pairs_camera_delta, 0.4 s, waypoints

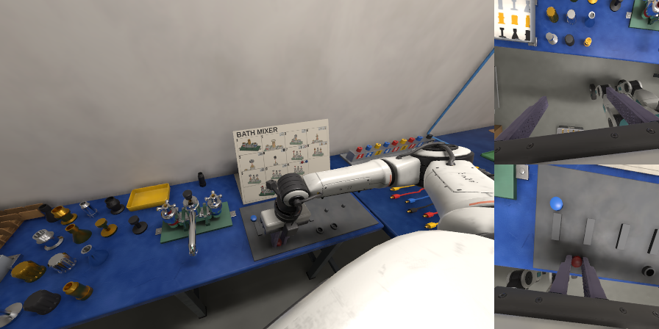R 105 256 549, 0 77 64, 96 -17 20, 22. L -436 229 131, 0 77 64, 87 -32 38, 128. Base. Head -30 40. Camera 571, 0 -77 -64

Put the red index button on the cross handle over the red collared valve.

R: position x=-8 y=-28 z=-22 rotation rx=-0.1 ry=+0.1 rz=+0.0 grip=-22 | L: position x=+0 y=+0 z=+0 | head pan=+0.1 tilt=+0.0
